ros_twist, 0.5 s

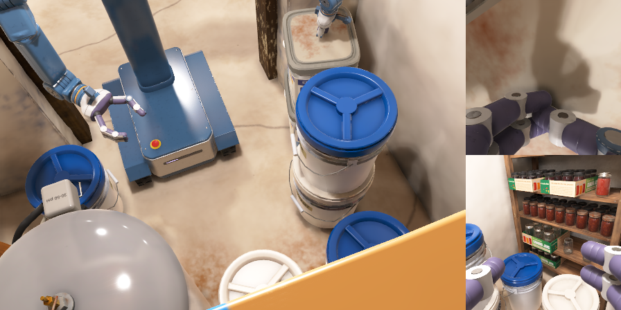R 586 -82 968, 75 63 -19, 65 -76 0, 66, tips 0 -42 146, 12 40 146, -12 40 146. L 272 637 696, -27 5 -96, 68 -70 -22, 0, tips 0 -1 139, 12 -1 142, -12 1 144. Camera 1345 49 2024, -47 8 -88, 33 94 -9

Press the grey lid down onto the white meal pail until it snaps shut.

right_twist: {linear: {x: 0.000, y: -0.002, z: -0.001}, angular: {x: 0.00, y: 0.00, z: 0.00}}
right_gripper: {position: 0.065}
right_thumb: {thumb_x: 0.000, thumb_y: 0.000, thumb_z: 0.000}
right_index: {index_x: 0.000, index_y: 0.000, index_z: 0.000}
right_middle: {middle_x: 0.000, middle_y: 0.000, middle_z: 0.000}
left_twist: {linear: {x: 0.002, y: -0.001, z: -0.003}, angular: {x: 0.00, y: 0.00, z: 0.00}}
left_gripper: {position: 0.000}
left_thumb: {thumb_x: 0.000, thumb_y: 0.036, thumb_z: 0.017}
left_index: {index_x: 0.000, index_y: -0.028, index_z: 0.015}
left_middle: {middle_x: 0.000, middle_y: -0.029, middle_z: 0.016}
